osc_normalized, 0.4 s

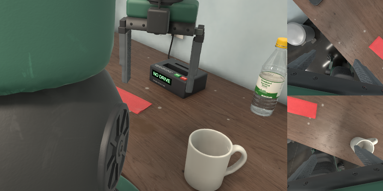R 397 -213 187, 0 0 -100, 0 -100 0, 110. L 574 180 154, 0 0 -100, 0 -100 0, 110. Base. Camera -26 -281 405, 84 19 -51, 24 -97 4

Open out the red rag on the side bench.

[-0.001, -0.014, -0.005, 0.004, 0.001, 0.000, -1.00, -0.001, -0.013, 0.001, 0.004, 0.001, 0.000, -1.00, 0.033, 0.052, -0.035]
